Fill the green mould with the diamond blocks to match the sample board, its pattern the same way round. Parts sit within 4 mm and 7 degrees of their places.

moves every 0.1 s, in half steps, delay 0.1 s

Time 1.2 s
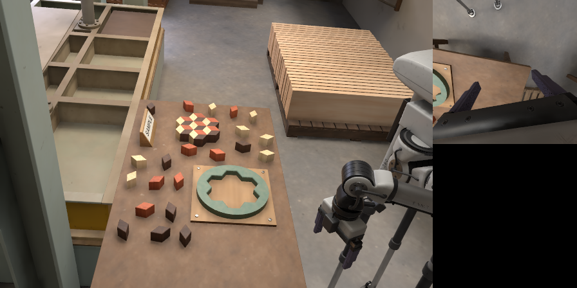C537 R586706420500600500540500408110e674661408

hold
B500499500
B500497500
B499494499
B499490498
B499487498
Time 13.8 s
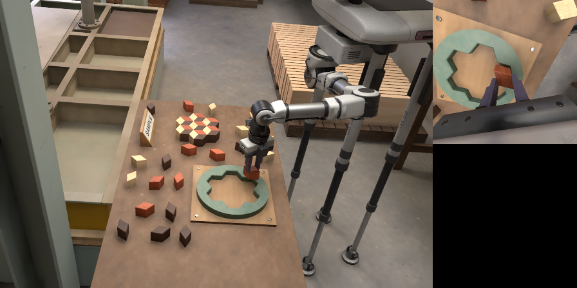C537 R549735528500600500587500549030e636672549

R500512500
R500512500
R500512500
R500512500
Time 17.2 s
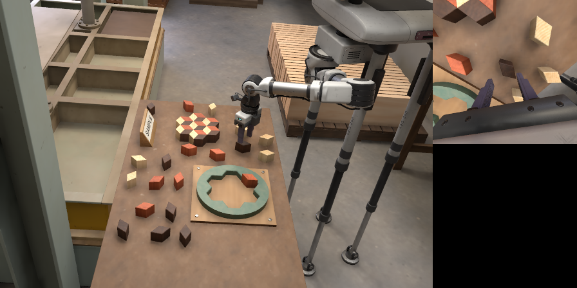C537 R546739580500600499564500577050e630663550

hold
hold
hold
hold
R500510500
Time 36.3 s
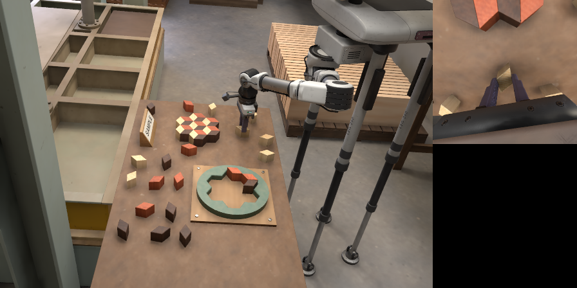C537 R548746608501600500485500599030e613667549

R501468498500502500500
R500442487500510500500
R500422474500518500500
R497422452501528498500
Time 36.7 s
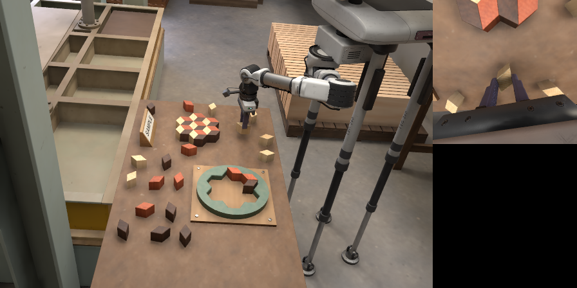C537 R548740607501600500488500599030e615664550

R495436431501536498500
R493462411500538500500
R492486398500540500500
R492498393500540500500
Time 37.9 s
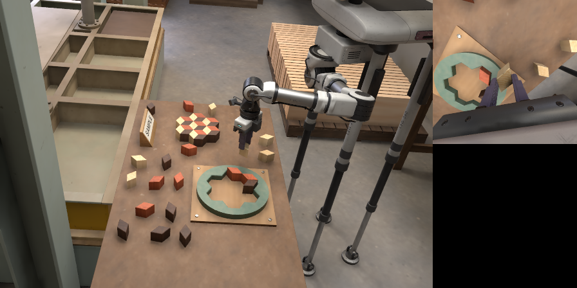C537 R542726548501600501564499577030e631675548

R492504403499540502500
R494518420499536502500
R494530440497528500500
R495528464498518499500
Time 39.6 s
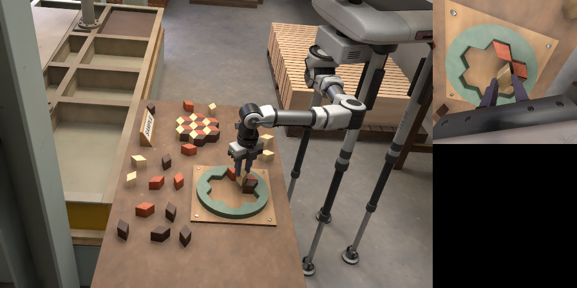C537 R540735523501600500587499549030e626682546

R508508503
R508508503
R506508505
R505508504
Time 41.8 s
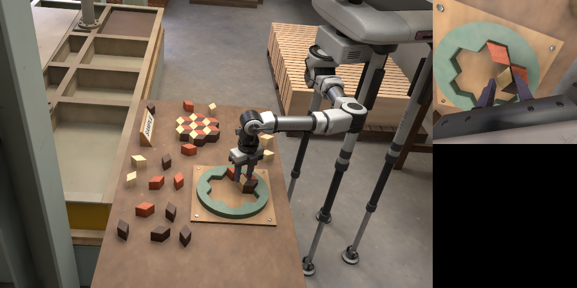C537 R541742524501600499587499550040e628685546

R491468521500496500500
R484462541500492500510
R470472568500488500500
R462488589500484500500
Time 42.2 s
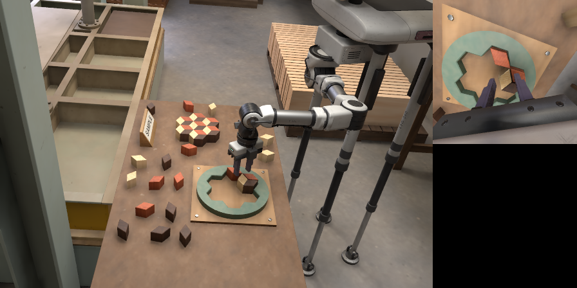C537 R540736529501600499585499552040e627682546

R458498601500480500500e466500499
R457500605500478500500
R457500605502478501500
R457500605502478501500
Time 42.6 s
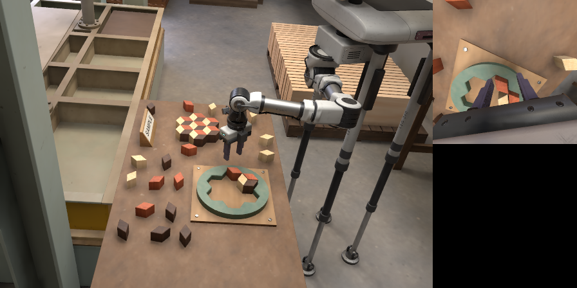C537 R531735549501600499578500563050e621681546

R457500605501478498500
R456500607501478498500
R454500606502478501500
R454500606500478503500
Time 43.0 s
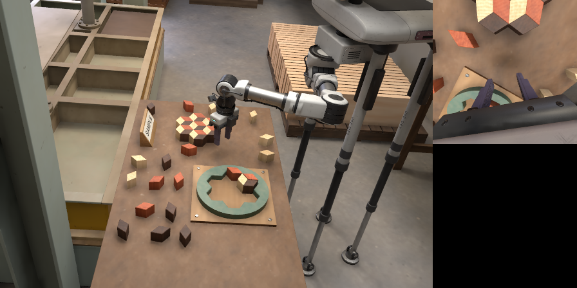C537 R522735571502600499566499575050e608678547

R457500605500478500500
R457500605500478500500
R457500605502478501500
R456500607502478501500
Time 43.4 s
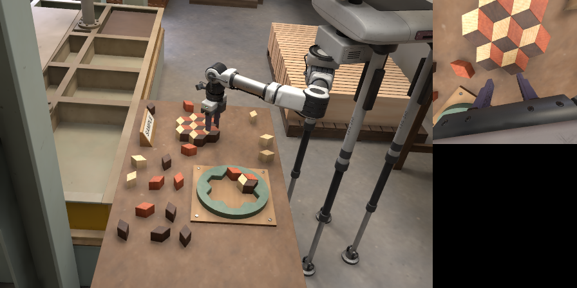C537 R513735593501600499554500584050e593676552

R457500605502478501500
R457500605500478500500e417500545
R457498605500478500500
R456498607502478501500
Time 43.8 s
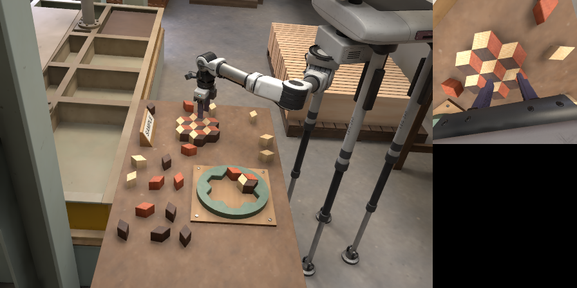C537 R504735615501600500539500592050e575675560

R456500607502478501500
R457504605502480501500
R461514596500484500500
R468522581500488500500
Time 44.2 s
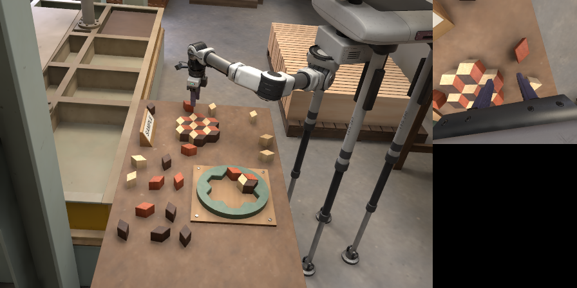C537 R495735637501600500524499597050e559674574

R479524554500492500500
R488518529
R494508511
R498502503500500503500
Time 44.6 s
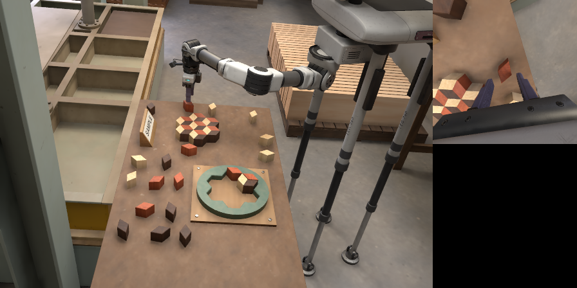C537 R490739650502600500518500598050e550676583

R500500500
hold
R500502500
R498510499
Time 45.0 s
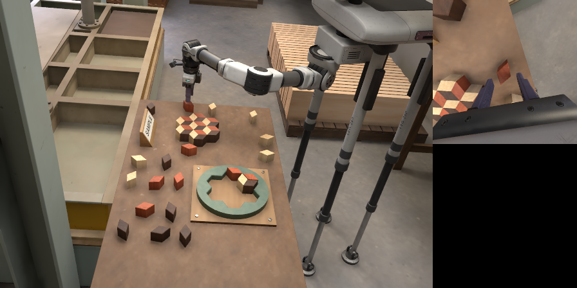C537 R490740650500600500518500598050e550676583

R498520499498498499500
R498528496
R498530499
R498524499
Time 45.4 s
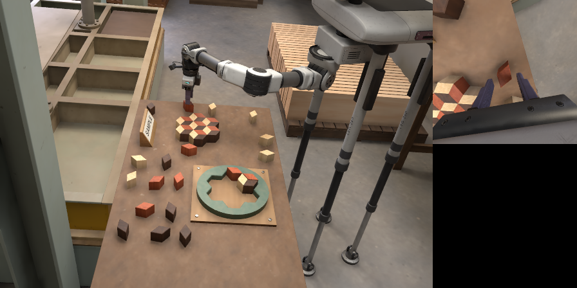C537 R490743650501600499517500599050e550677583

R500514500
hold
hold
R500500500500500500460
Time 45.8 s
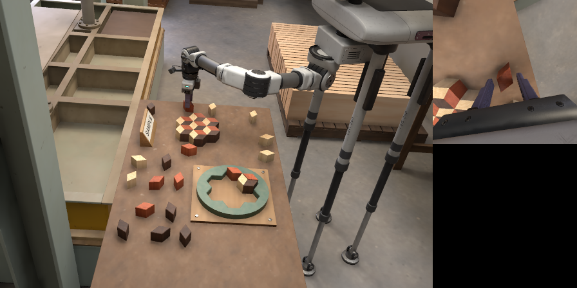C537 R490747650501600499517500599050e549679583

R500500500500500500460
R500500500500500500460
hold
R500500500500500500460
R500500500500500500469
R500498500
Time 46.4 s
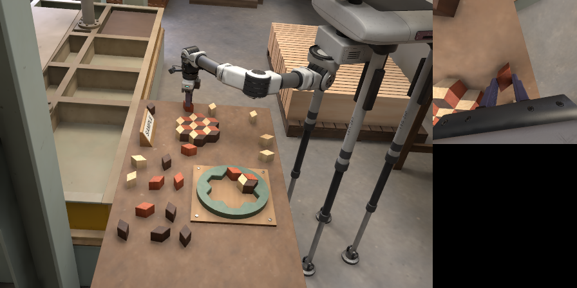C537 R490747650501600499517500599030e549679583

R500486500
R502468497
R507442488
R512422474500498500500
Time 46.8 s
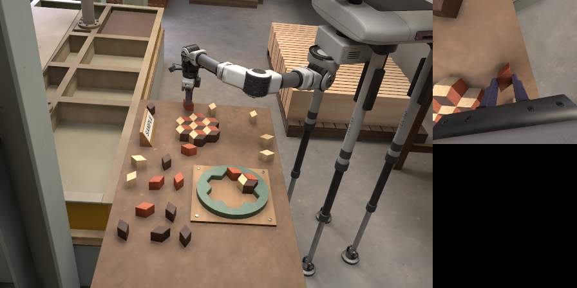C537 R490744649501600499517500599030e550678583

R521420453
R530434432
R538462411501496498500
R542486399e571500434
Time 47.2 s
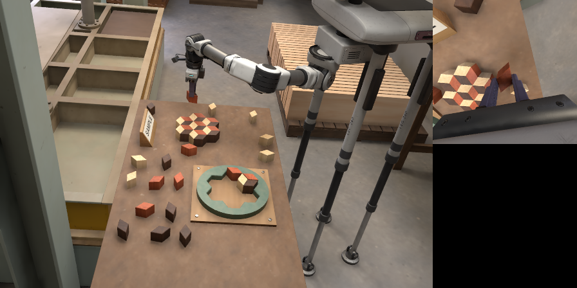C537 R494728640500600500516500599030e557670576

R545498396498496499500e576508434
R545502396498496499500e579506440
R545500396
R546500394500498500500
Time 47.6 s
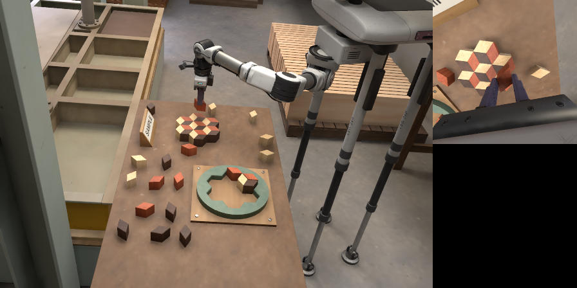C537 R503727619501600500513500599030e573670563

R546500394500496500500
R546500394
R545500396498496499500
R545500396498496499500
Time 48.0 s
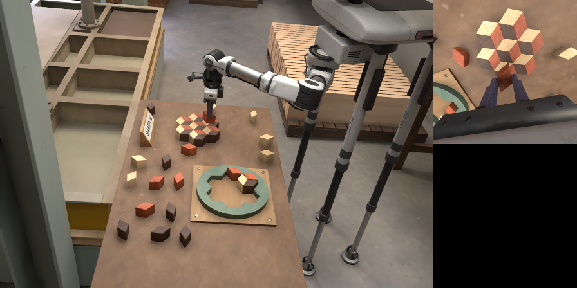C537 R512727597500600500511500599030e591671553

R546500394
R546500394500496500500
R545500396
R545500396500496500500
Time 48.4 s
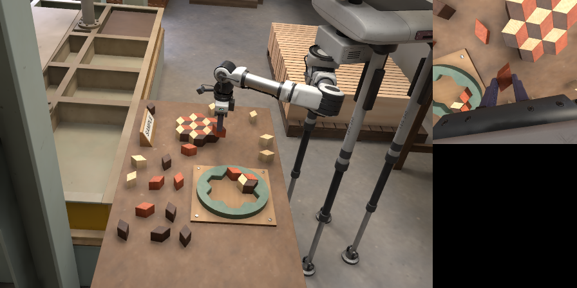C537 R522727575501600500509500600030e608673549

R546500394
R546500394498496499500
R546500397498496499500
R546500397500496500500
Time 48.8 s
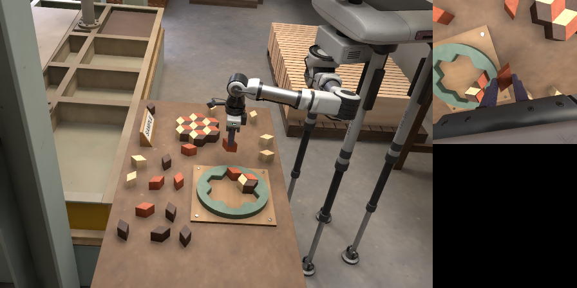C537 R531727553501600500506500600030e621674547

R545500396500496500500
R545500396
R544502397498498499500
R542504403500496500500
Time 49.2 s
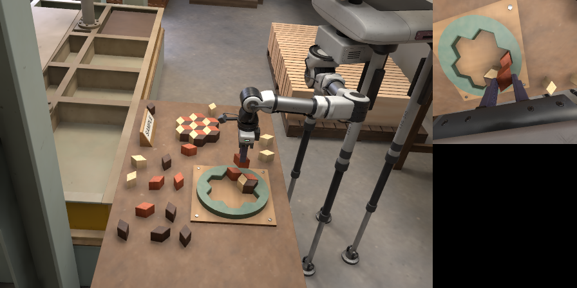C537 R541727531501600500504500600030e628676547

R535516421
R527528442
R514528465
R506520482
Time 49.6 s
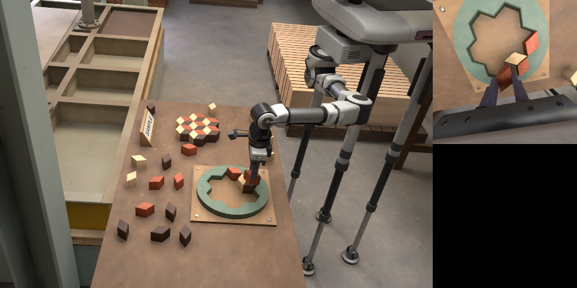C537 R548730514501600501502499600030e631678547

R502510494
R501504498
hold
hold
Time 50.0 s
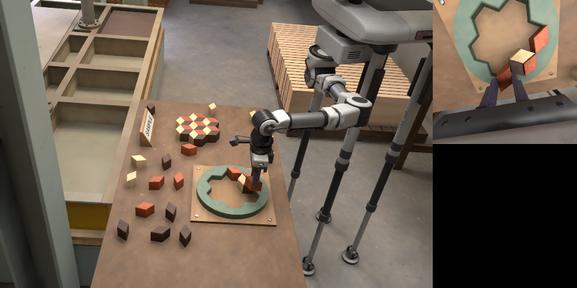C537 R549733512501600500502500600030e631679547

R500502500500498500500
R500506500
R500510500e501516498
R500512500e501514498
R499512502
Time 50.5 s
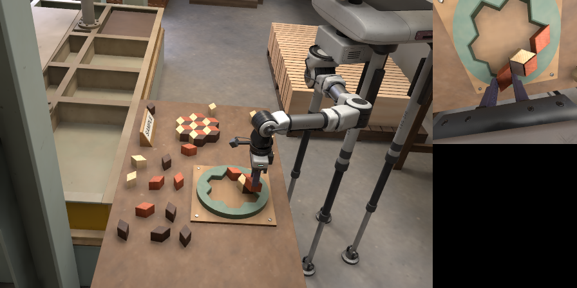C537 R549734512501600500501500600030e631681547

R499510502
R500510503
R500510503
R500510503
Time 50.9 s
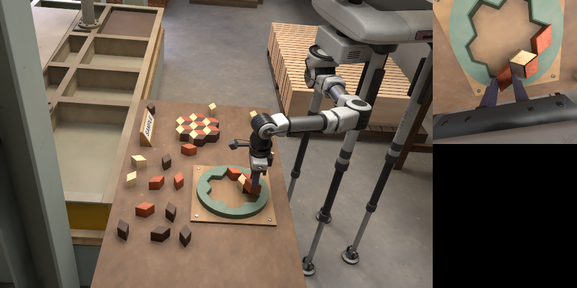C537 R549736512501600500501500600030e631682546

R500512503
R500512503
R499512502
R500510500
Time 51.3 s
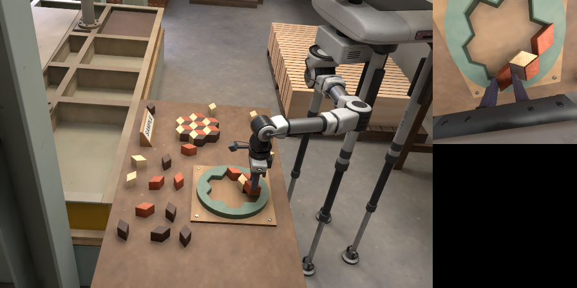C537 R549739513501600500501500600030e632683546

R498510499
R498510499
R498512499
R498510499
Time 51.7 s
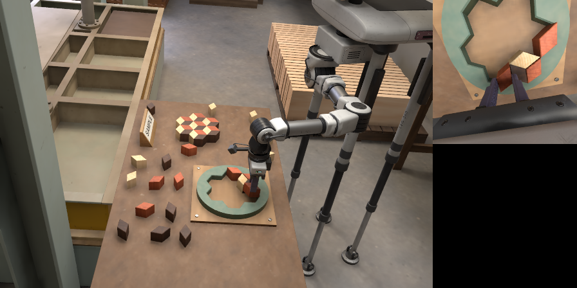C537 R548741513501600500501500600030e632684546

R498506499
R500502500500500500510
hold
hold
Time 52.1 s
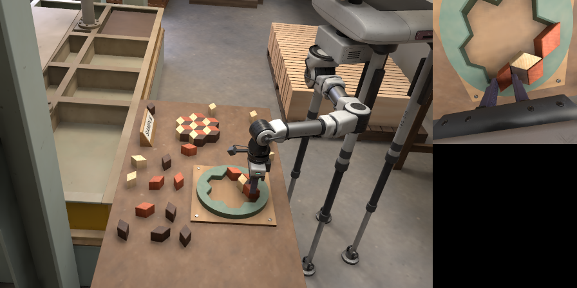C537 R548742512501600500501500600030e631685546

hold
hold
hold
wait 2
R497492500
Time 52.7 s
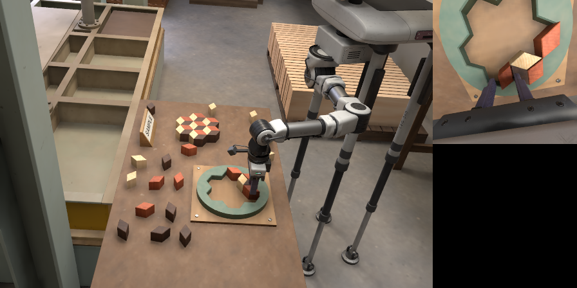C537 R548742512501600500501500600040e631685546

R496482502500498500500
R484468508500494500500
R467462517500488500510
R440472529500480500500
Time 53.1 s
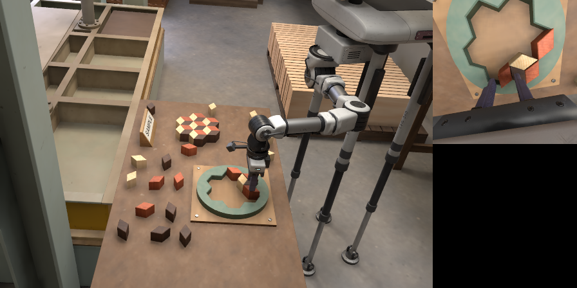C537 R546738513501600500498500600040e630683546

R420488539500474500500
R405498548500468500500
R400500552500466500500
R397500552500466500500
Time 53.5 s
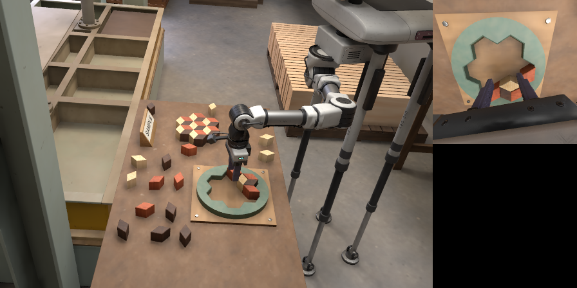C537 R529735522501600501478500598050e618681546

R397500552500464500500
R397500552499464502500
R400500552499466502500
R400500552500466500500
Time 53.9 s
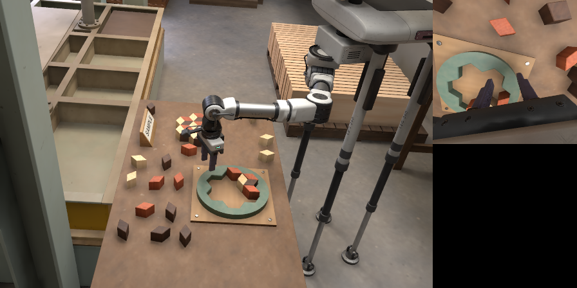C537 R508735533501600501454500589050e598680549

R397500552500464500500
R397502552500466500500
R401504550497468500500
R413514544497474500500
